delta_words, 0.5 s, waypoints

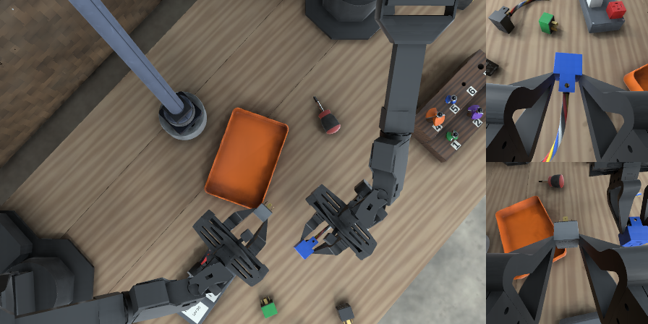R 13 765 -24, 52 66 54, 71 2 -71, 27. L 122 806 -73, -51 72 -48, -67 2 74, 29. Camera 1678, -2 99 11, 100 2 0

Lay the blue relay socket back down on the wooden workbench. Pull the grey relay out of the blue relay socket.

R left 19 down 23 away 90 tipnear 2 ccw 4 tipleft 1 close 10 L right 2 down 53 near 15 tipaway 3 cw 3 close 9
